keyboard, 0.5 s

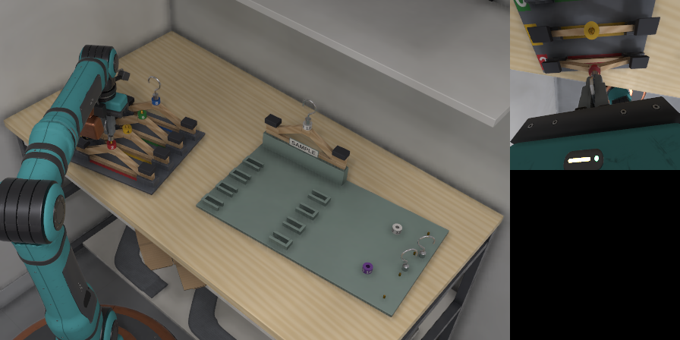R -366 1218 1409, 0 100 0, 95 0 -30, 3. Camera 1376, 2 69 72, 100 -3 0

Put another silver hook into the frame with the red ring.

> a1 f7 x3
